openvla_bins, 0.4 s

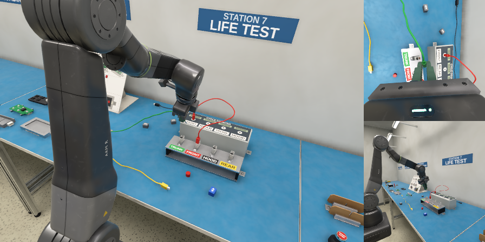R 4 -15 826, -8 52 85, 40 -77 50, 10. Base. Camera 1498, 4 -82 -57

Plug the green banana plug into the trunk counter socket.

197 124 138 126 89 159 0 128 128 128
